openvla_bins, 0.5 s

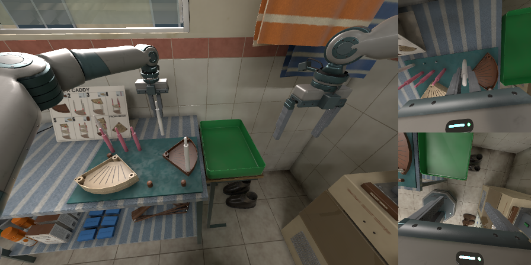R 330 5 484, 0 77 64, 100 -6 7, 128. L -198 -89 700, 0 77 64, 100 -5 7, 17. Base. Camera 583, 0 -76 -64

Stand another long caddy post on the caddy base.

128 128 128 128 128 128 255 206 128 133 128 128 128 0 128 128 128
